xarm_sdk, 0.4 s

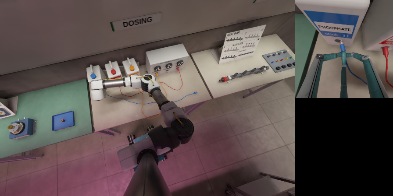R 615 166 63, 53 0 -85, -43 -86 -26, 4, tips 0 -7 200, 2 4 199, 12 -7 185. Base. Camera 35 -24 1079, 33 -14 -93, -39 -92 0
arm.set_servo_cartesian([615.4, 165.6, 62.6, -162.9, -27.1, -34.5])
arm.set_gripper_position(21)
arm.move_thumb(0.0, -7.1, 199.6)
arm.move_index(2.5, 4.4, 199.2)
arm.move_middle(11.7, -7.0, 184.8)
base.move(0.0, 0.0, 0.0)

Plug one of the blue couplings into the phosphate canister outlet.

arm.set_servo_cartesian([611.2, 177.3, 61.4, -162.4, -28.3, -44.7])
arm.set_gripper_position(3)
arm.move_thumb(0.0, -4.8, 199.5)
arm.move_index(0.5, 2.8, 198.4)
arm.move_middle(12.6, -4.8, 187.4)
